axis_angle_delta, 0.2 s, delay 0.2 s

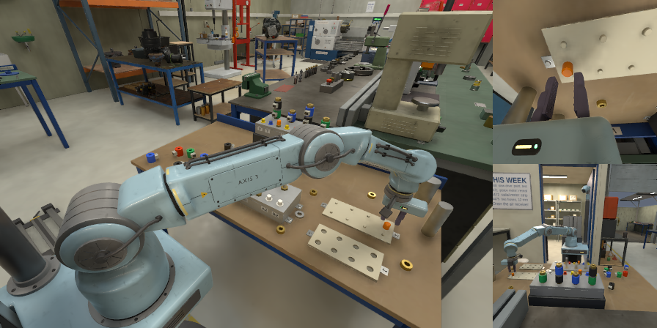R 652 -400 51, 0 0 -100, -8 100 0, 27. Base. Camera -3 -343 572, 67 50 -55, 60 -80 0

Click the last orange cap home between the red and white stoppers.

position: 0.1 -0.1 -1.0; rotation: 0.01 -0.24 -0.97 0.2
base: 0.0 0.0 0.0
